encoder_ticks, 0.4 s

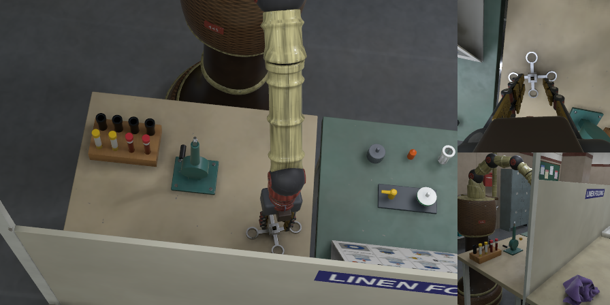R joints -34 52 29 59 0 39 -2, 616 396 78, 1 1 -100, 59 -81 0, 44. Torso joints 411. Camera 1308 532 1908, -40 -16 -90, -45 89 4
1662,2641,2379,2723,2049,2486,2022,44,411

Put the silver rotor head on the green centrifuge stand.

1658,2657,2382,2717,2048,2480,2032,44,411
